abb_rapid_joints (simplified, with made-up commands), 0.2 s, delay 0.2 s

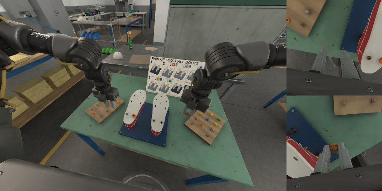R joints 118 24 -111 121 -69 17 36, 447 -165 185, 0 0 -100, -51 -86 0, 18. L joints 122 36 -116 128 -69 16 -7, 429 242 186, 0 -1 -100, -11 -99 1, 29. Torso joints 675. Base. Camera 131 13 594, 70 12 -71, 16 -99 0
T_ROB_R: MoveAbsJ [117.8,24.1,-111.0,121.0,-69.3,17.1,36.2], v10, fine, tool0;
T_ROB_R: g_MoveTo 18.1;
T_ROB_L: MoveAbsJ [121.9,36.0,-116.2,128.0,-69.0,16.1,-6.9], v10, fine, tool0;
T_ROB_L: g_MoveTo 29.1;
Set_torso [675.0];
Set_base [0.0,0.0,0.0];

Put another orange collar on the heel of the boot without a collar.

T_ROB_R: MoveAbsJ [119.1,10.7,-104.4,119.6,-67.9,20.5,50.2], v300, fine, tool0;
T_ROB_R: g_MoveTo 0.3;
T_ROB_L: MoveAbsJ [118.6,47.5,-124.6,122.7,-69.2,9.2,-24.9], v300, fine, tool0;
